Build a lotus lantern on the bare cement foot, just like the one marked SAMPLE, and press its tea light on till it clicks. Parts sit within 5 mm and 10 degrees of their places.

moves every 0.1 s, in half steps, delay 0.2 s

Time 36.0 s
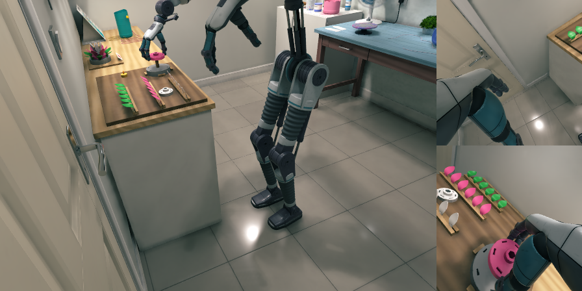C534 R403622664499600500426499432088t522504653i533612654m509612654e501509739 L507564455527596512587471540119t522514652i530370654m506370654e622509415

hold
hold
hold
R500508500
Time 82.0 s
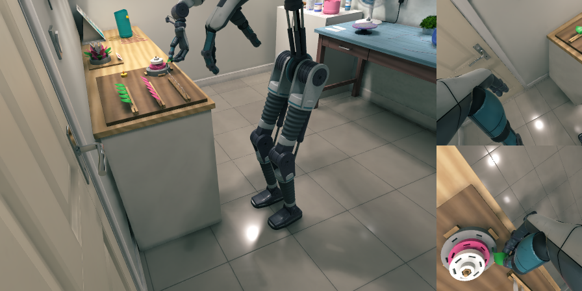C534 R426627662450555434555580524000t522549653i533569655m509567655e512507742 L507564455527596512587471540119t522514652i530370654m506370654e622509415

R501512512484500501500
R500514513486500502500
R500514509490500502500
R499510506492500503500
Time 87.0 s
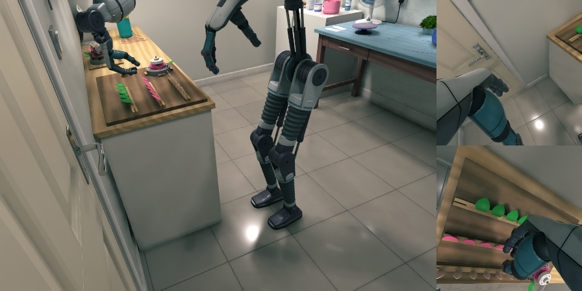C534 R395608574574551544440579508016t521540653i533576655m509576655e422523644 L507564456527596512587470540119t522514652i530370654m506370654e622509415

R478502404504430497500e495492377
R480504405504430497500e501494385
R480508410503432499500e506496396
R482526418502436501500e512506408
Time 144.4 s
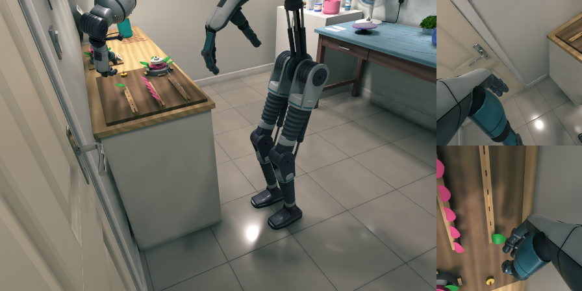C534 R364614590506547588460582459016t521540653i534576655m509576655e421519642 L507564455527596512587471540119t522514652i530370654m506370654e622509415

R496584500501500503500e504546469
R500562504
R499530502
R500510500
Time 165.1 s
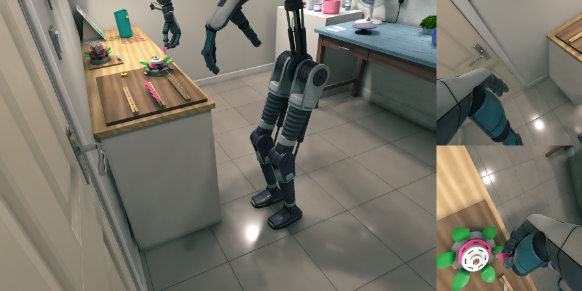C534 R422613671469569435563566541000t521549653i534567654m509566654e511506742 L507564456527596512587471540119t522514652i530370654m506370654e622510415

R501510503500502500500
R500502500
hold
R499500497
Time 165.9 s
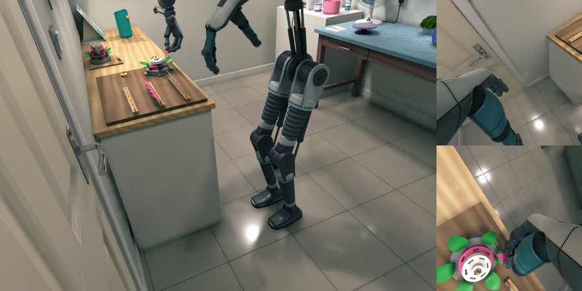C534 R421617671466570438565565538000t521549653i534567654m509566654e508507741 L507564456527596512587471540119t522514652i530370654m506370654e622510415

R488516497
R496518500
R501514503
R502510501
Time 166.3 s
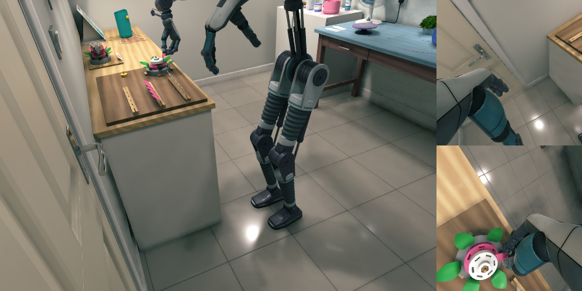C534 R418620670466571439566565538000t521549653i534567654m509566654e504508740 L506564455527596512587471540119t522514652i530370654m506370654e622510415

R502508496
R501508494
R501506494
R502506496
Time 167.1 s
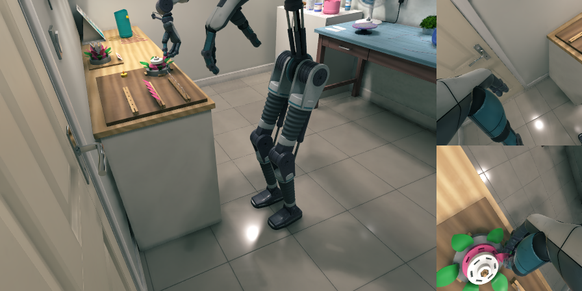C534 R418623669467569436567565536000t521549653i534567654m509566654e503508740 L507564455527596512587471540119t522514652i530370654m506370654e622510415

R495512511489500495500
R496510507495500497500
hold
hold
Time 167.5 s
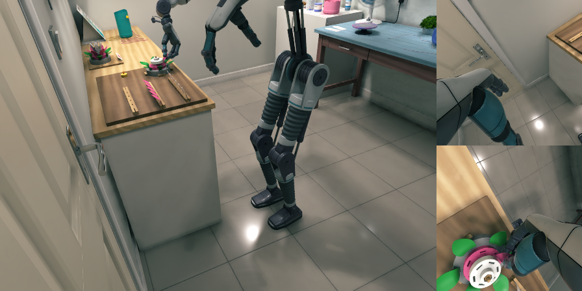C534 R417626671469565430569566530000t521549653i534567654m509566654e501509739 L507564456527596512587471540119t522514652i530370654m506370654e622510415

hold
Rt500502500i500499500m500499500
Rt499500500i500499500m500499500
Rt500499500i500501500m500501500
hold
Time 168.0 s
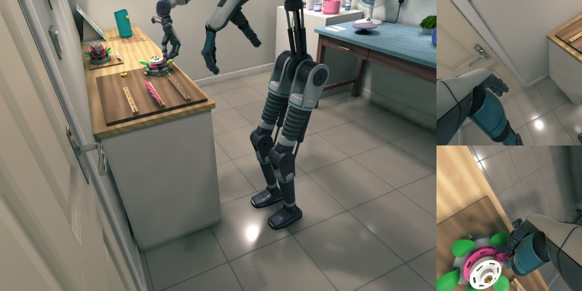C534 R417626671469565430569566530000t521548653i534568654m509567654e501509739 L507564455527596512587471540119t522514652i530370654m506370654e622510415

Rt500499500i500502500m500502500
Ri500502500m500502500
R500500500498500499500t500495500i500505500m500505500
Rt500494500i500505500m500507500
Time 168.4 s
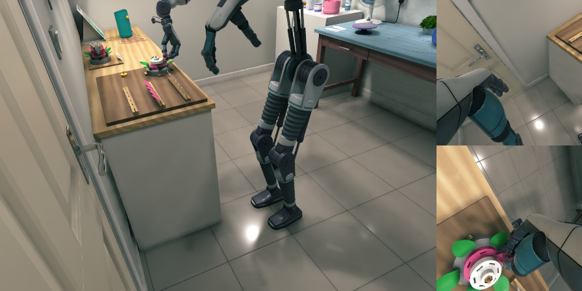C534 R417626671469565430569566530002t521547653i534569654m509568654e501509739 L507564455527596512587471540119t522514652i530370654m506370654e622510415

Ri500505500
hold
hold
Rt500499500i500502501m500501500
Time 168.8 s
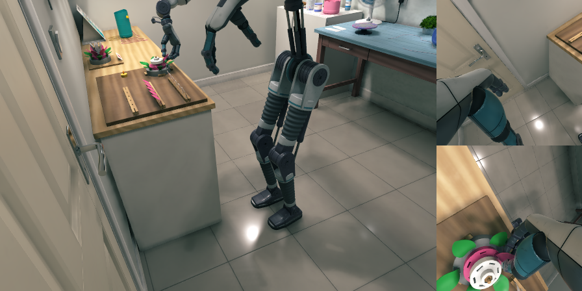C534 R417626671469564430569566530013t521541653i534574654m509575654e501509739 L507564456527596512587471540119t522514652i530370654m506370654e622510415

Ri500502501
Ri500502501
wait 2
R502496505
R505488512
R508472520e530498510
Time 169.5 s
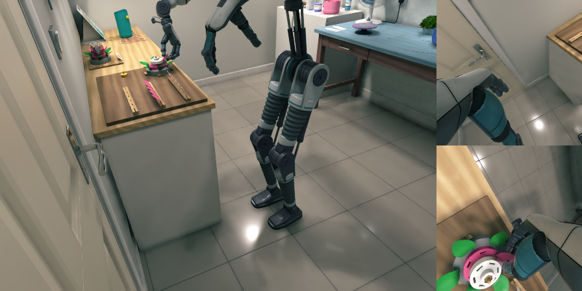C534 R417625672469564430569566530016t521540653i533576655m509576654e501509739 L507564455527596512587471540119t522514652i530370654m506370654e622510415

R509454522500496500500i500499499
R505438509499486502500
R500436491500472500500
R485442463499456502500
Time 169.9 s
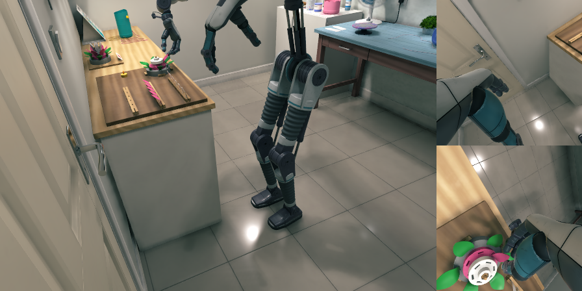C534 R419617675472564429568566532015t521540653i533576654m509576654e508508741 L507564456527596512587471540119t522514652i530370654m506370654e622509415

R473458447499442502500
R469478436499434502500
R468490433499430502500
R471498432499430502500
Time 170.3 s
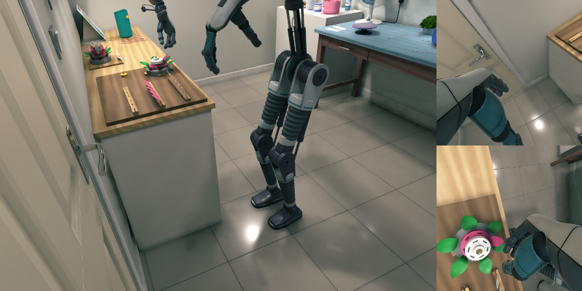C534 R416607666499564423550567555015t521540653i533576654m509576654e498509738 L507564455527596512587471540119t522514652i530370654m506370654e622509415

R473500433499432502500
R474498431499432502500
R474500431499432502500
R473500429499434502500e415510443
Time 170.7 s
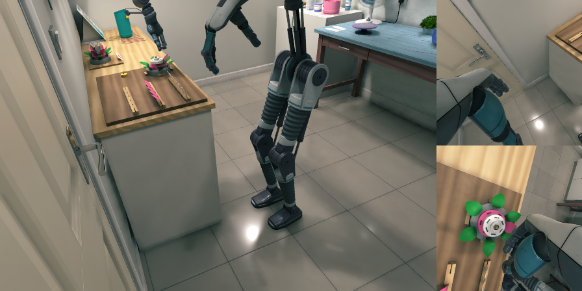C534 R412607653536563431517568571015t521540653i533576654m509576654e479513729 L507564456527596512587471540119t522514652i530370654m506370654e622509415

R473500429497434501500
R473498427497432501500
R477502429497432501500
R478500427497432501500
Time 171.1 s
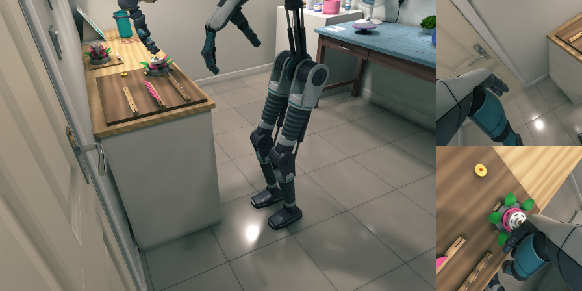C534 R407607639564562455482570569015t521540653i533576654m509576654e461516716 L506564456527596512587471540119t522514652i530370654m506370654e622509415

R480500428497434501500
R481500426497434501500e437502424
R482502427497432501500e439500424
R482500424498432499500e443500421
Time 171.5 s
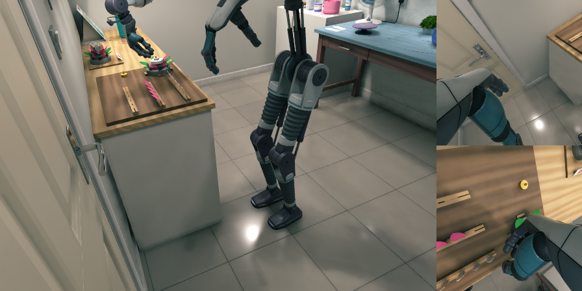C534 R403607625578561489451571551015t521540653i533576654m509576654e447518701 L507564456527596512587471540119t522514652i530370654m506370654e622509415

R485504426498432499500e448504421
R483498425498432499500
R486498429498434499500
R488500429498434499500
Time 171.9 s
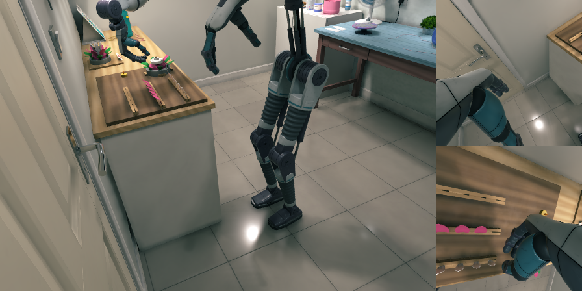C534 R399607612575561527434572521015t521540653i533576654m509576654e436518684 L506564455527596512587471540119t522514652i530370654m506370654e622509415

R488504429498434499500
R489520432498436499500e471502432
R491542440500444500500e475510437
R493572459500460500500e483526447
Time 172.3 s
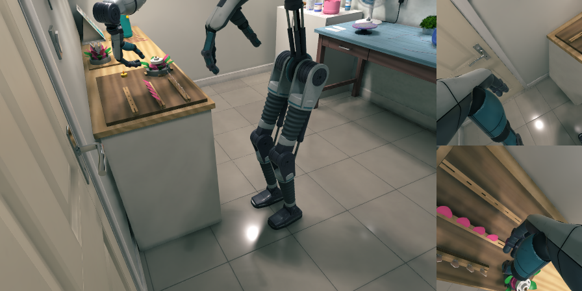C534 R396608598555560558433573488015t521540653i533576654m509576654e429519669 L507564456527596512587471540119t522514652i530370654m506370654e622509415

R496592476498476499500e493540461
R499582493498490499500e498536477
R500560500
R501532503499500502500
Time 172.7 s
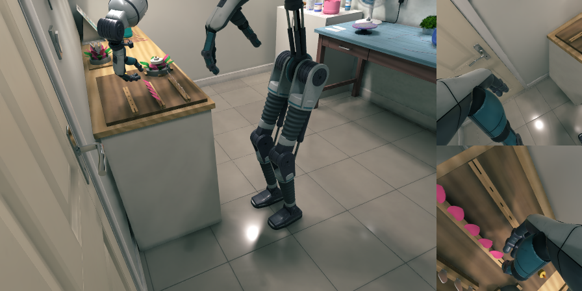C534 R394624592542559569438574474015t521540653i533576654m509576654e426525660 L506564455527596512587471540119t522514652i530370654m506370654e622509415

hold
hold
hold
R504504502
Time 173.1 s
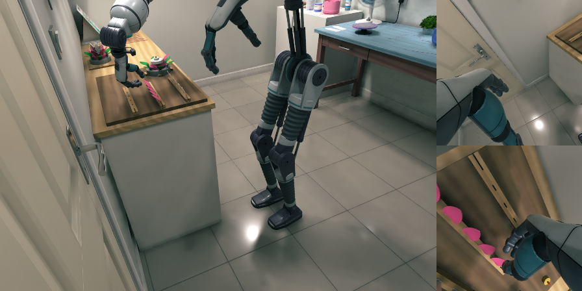C534 R394628593542560568437573474015t521540653i533576654m509576654e426527659 L507564455527596512587471540119t522514652i530370654m506370654e622509416

R506508505
R510512512
R512516517
R514518518
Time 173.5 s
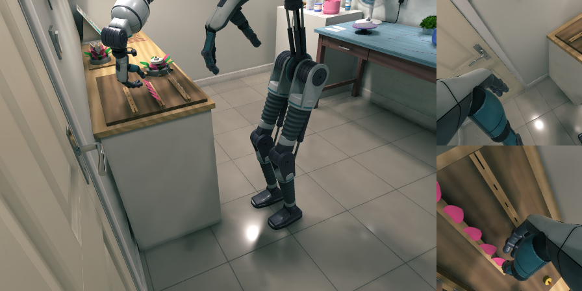C534 R396629594542560568437573474015t521540653i533576654m509576654e427528660 L506564455527596512587471540119t522514652i530370654m506370654e622509416

R512516517
R507512512
R503508508
R503504504
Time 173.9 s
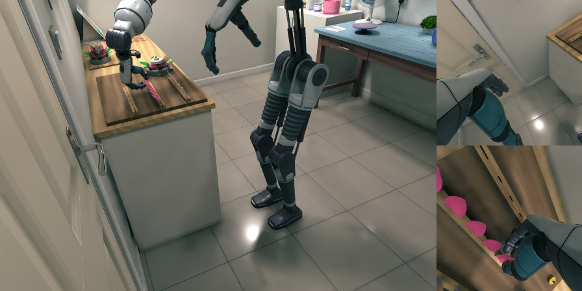C534 R398633597542560568437573474015t521540653i533576654m509576654e428529663 L507564456527596512587471540119t522514652i530370654m506370654e622509416

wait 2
Rt500501500m500499500
Rt500504500i500497500m500496500
hold
Rt500504500i500497500m500496500
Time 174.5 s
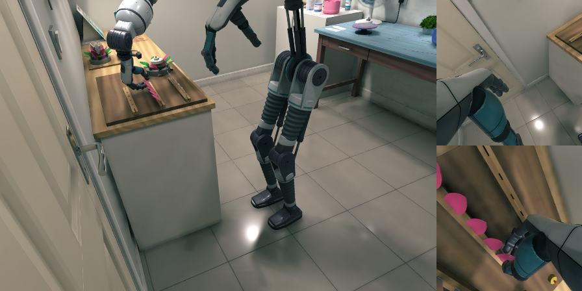C534 R398633598542560568437573474015t521541653i533576654m509576654e428529664 L507564456527596512587471540119t522514652i530370654m506370654e622509416

Rt500503500i500497500m500495500
Rt500503500i500497500
Rt500503500i500497500m500495500
Rt500504500i500496500m500495500
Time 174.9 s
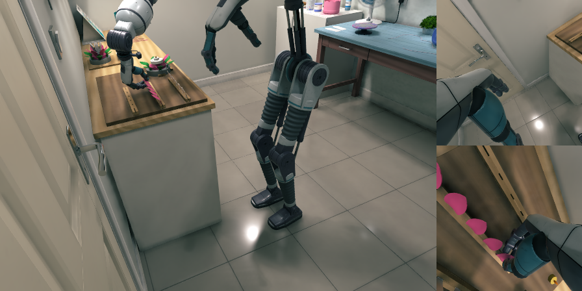C534 R398633598542560568437573474005t521546653i533571654m509570654e428529664 L507564456527596512587471540119t522514652i530370654m506370654e622509416

hold
Rt500499500i500496500m499500500
Rt500501499i500501500m500499499
Rt501506498i500500499m500497498
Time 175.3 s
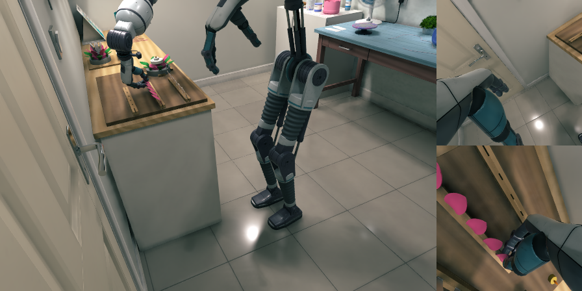C534 R398633598542560568437573474000t521547654i534568654m509566655e428529664 L507564456527596512587471540119t522514652i530370654m506370654e622509416

Rt501508498i500500499
Ri499498500m499497499
Rt500505499
Rm499496499
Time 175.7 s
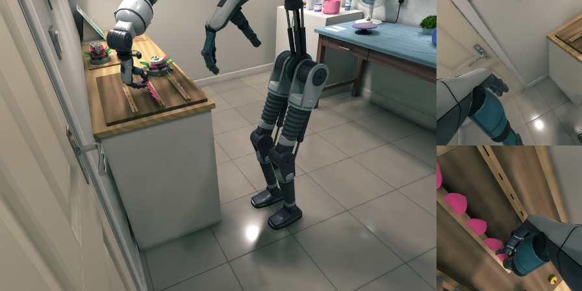C534 R398633598542560568437573474000t522549653i534568654m510566654e428529664 L507564456527596512587471540119t522514652i530370654m506370654e622509415

Ri500498499
hold
R500496500
R500492500
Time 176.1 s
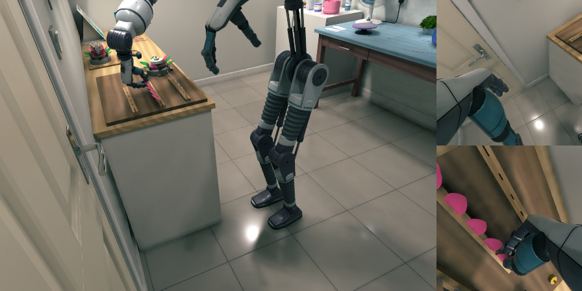C534 R398633598542560568437573474000t521548653i533568654m509565655e428529664 L507564455527596512587471540119t522514652i530370654m506370654e622509415

R498488499
R498482499
R500472500
R500458500e499476511
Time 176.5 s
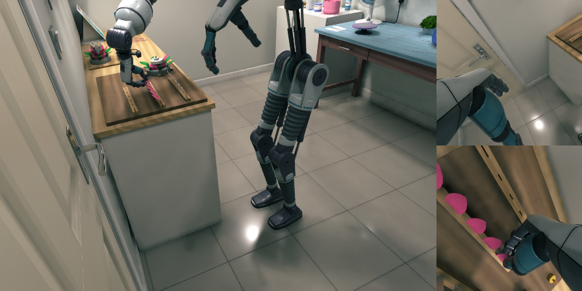C534 R398631598542560568437573474000t521548653i534568654m509565655e428528664 L507564456527596512587471540119t522514652i530370654m506370654e622509416

R500440500e500468513
R500430500e501466516
R500436500e502470514
R500454500e500478509
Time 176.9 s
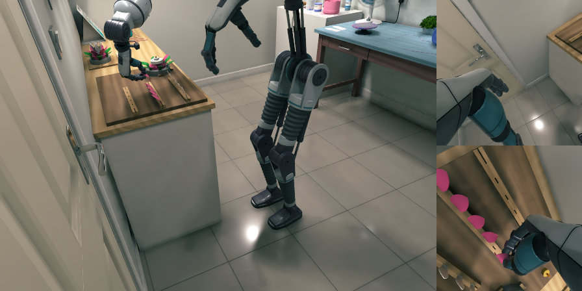C534 R398619598541560568437573474000t521548653i534568654m509565655e428523667 L506564455527596512587471540119t522514652i530370654m506370654e622509416

R500474500
R498490499
hold
hold
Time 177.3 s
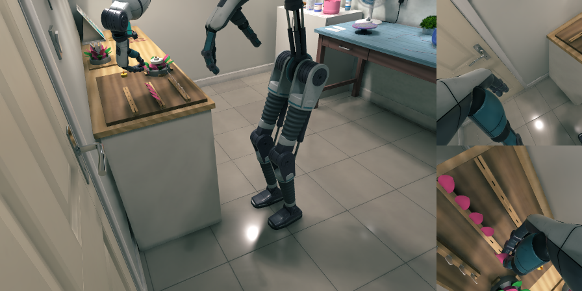C534 R398613598542560568437573474000t521548653i534568654m509565655e428520668 L507564456527596512587471540119t522514652i530370654m506370654e622509415

R499490515498510499500
R500480536496522500500
R501470565495540502500
R503472589493554501500
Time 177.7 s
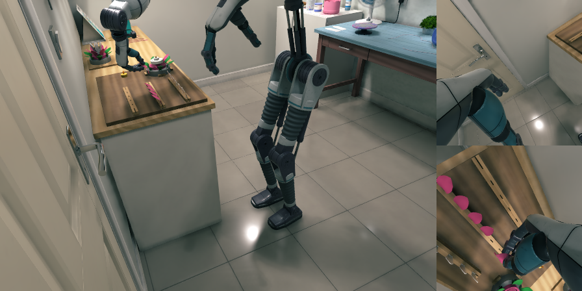C534 R398611600546561564435573478000t521548653i534568654m509565655e430519672 L506564455527596512587471540119t522514652i530370654m506370654e622509415

R504480605492562503500e554488602
R505490612492566503500e564488605
R507496613493568505500e571492604
R507498613493570505500e576494600
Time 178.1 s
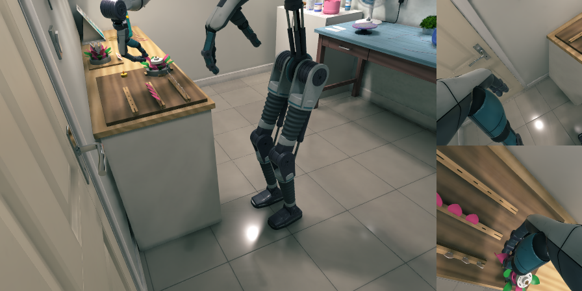C534 R400607619567565536429571502000t521548653i534568654m509565655e440517692 L507564456527596512587471540119t522514652i530370654m506370654e622509416

R510500612495568506500e580492595
R510498612495568506500
R512498613496568507500
R513500613496568509500
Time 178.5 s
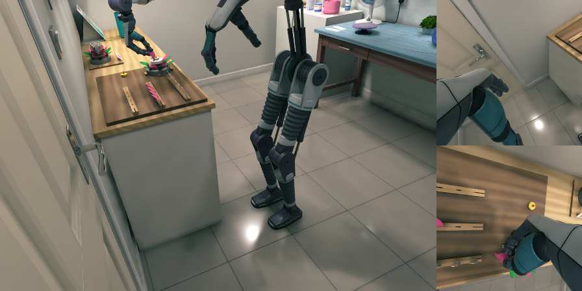C534 R402607641572569498435568534000t521548653i534568654m509565655e457515712 L507564455527596512587471540119t522514652i530370654m506370654e622509416

R516498613497566510500
R517498611500568509500
R518500609500568509500
R517504606502566510500
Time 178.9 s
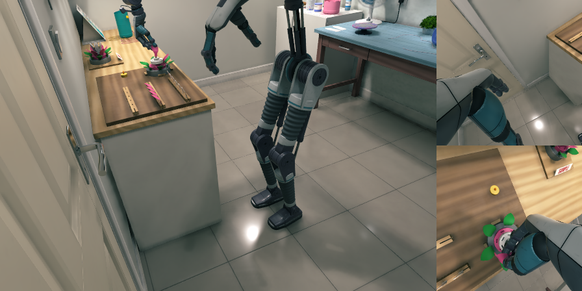C534 R404607663558573464455566560000t521548653i534568654m509565655e477513728 L507564456527596512587471540119t522514652i530370654m506370654e622509416

R516518595503560508500
R514534580502552505500
R509540554503534504500t499505498
R503536530503518504500
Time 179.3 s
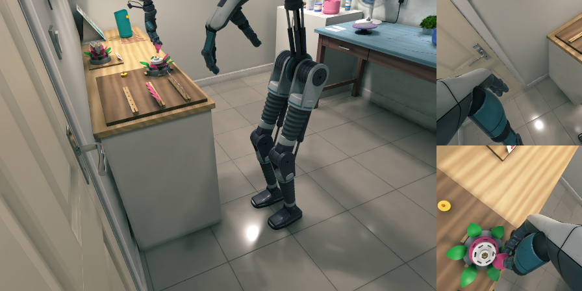C534 R407610682533576444481563575000t521548653i534568654m509565655e493510736 L507564456527596512587471540119t522514652i530370654m506370654e622509416

R500524509502508501500
hold
hold
R500498500
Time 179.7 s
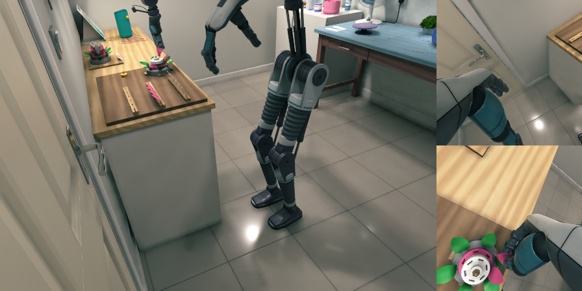C534 R407615686527577442488562577000t521548653i533568654m509565655e494510737 L506564455527596512587471540119t522514652i530370654m506370654e622509416

hold
hold
R497504487503496499500
R494510472505492498500
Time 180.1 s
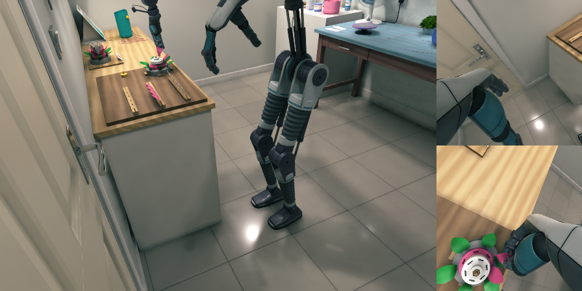C534 R407615686527577442487562577000t521548653i533568654m509565655e494510737 L507564456527596512587471540119t522514652i530370654m506370654e622509416

R493514470505494498500
R495514478
R498516490
R499518497
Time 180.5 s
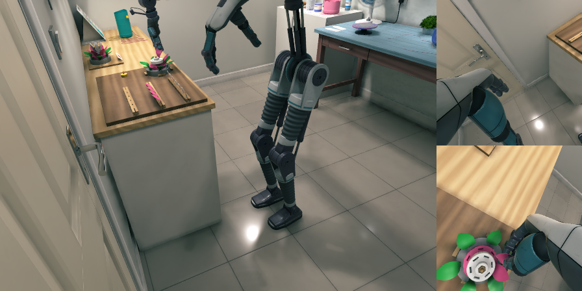C534 R406618681530578446485560579000t521548653i533568654m509565655e490511735 L506564455527596512587471540119t522514652i530370654m506370654e622509415

R500516500
R500512500
R503508499
R504506500
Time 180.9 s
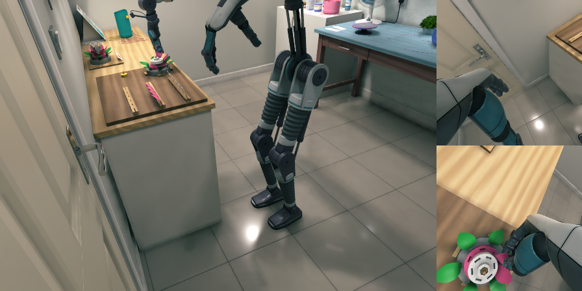C534 R406621680530578445485560579000t521548653i533568654m509565655e488512734 L507564456527596512587471540119t522514652i530370654m506370654e622509416

R504504500
R504506500
R497508501500500491500
R488508501498500481500
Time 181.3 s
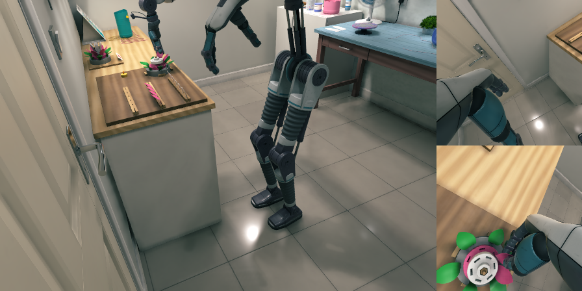C534 R407622680530578446485560579000t521548653i533568654m509565655e488512734 L507564455527596512587471540119t522514652i530370654m506370654e622509416

R482510500497500479500
R482512500497500479500
R487512500499500484500
R493510501498500490500
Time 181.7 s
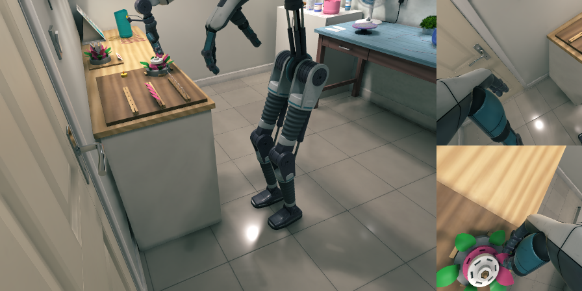C534 R404624680540573444494563578000t521548653i533568654m509565655e480514730 L506564455527596512587471540119t522514652i530370654m506370654e622509416

R497506501500500496500
R500502500
hold
hold
